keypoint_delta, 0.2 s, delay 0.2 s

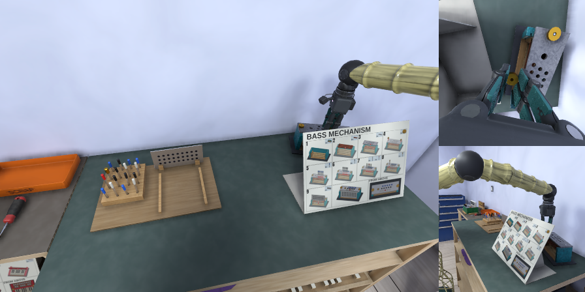R 473 520 731, 0 100 -1, 26 1 97, 20. Base. Head -5 41. Camera 693, 0 65 76, 100 0 0

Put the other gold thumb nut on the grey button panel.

R591493536505501509495501493 B500500500
